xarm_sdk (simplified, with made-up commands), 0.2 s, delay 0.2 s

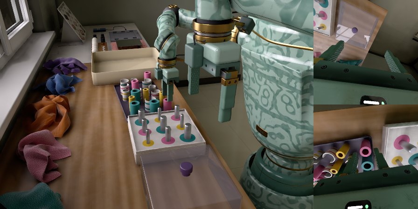R 424 -243 87, 0 -1 -100, 0 100 -1, 43. L 528 229 309, 0 0 -100, 0 100 0, 110. Base. Camera 774 638 552, -29 -83 -47, -94 34 -2
right.set_servo_cartesian([424.0, -242.5, 87.2, -179.6, -0.1, -180.0])
right.set_gripper_position(329)
left.set_servo_cartesian([527.6, 228.8, 309.0, -180.0, 0.0, -179.9])
left.set_gripper_position(850)
base.move(0.0, 0.0, 0.0)

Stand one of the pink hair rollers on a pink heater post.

right.set_servo_cartesian([425.3, -243.2, 65.4, -179.7, -0.2, -180.0])
left.set_servo_cartesian([527.8, 228.7, 308.9, -180.0, 0.0, -179.9])
base.move(0.0, 0.1, 0.0)
